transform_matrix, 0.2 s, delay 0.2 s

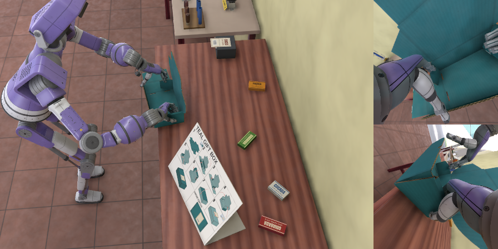R 600 -123 824, 64 9 -76, -5 100 7, 31, tips 15 27 124, 21 75 125, 4 72 125, -12 68 122. L 515 83 870, -3 -1 -100, -96 -29 3, 96, tips 13 27 116, 21 -101 126, 4 -107 125, -13 -107 121. Base. Camera 593 -1410 2399, 3 62 -79, 100 -8 -2
right matrix: -0.764 -0.051 0.643 0.600 0.005 0.996 0.085 -0.123 -0.645 0.068 -0.761 0.824; gripper: 0.031; thumb: 0.015 0.027 0.124; index: 0.021 0.075 0.125; middle: 0.004 0.072 0.125; ring: -0.012 0.068 0.122
left matrix: 0.290 -0.957 -0.026 0.515 -0.957 -0.290 -0.009 0.083 0.001 0.028 -1.000 0.870; gripper: 0.096; thumb: 0.013 0.027 0.116; index: 0.021 -0.101 0.126; middle: 0.004 -0.107 0.125; ring: -0.013 -0.107 0.121
base: 0.000 0.000 0.000

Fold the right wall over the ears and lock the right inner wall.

right matrix: -0.765 -0.051 0.642 0.601 0.005 0.996 0.085 -0.123 -0.644 0.068 -0.762 0.824; gripper: 0.030; thumb: 0.015 0.028 0.124; index: 0.021 0.074 0.125; middle: 0.004 0.071 0.125
left matrix: 0.218 -0.975 -0.040 0.509 -0.976 -0.218 -0.011 0.087 0.002 0.041 -0.999 0.862; index: 0.021 -0.105 0.124; middle: 0.004 -0.103 0.127
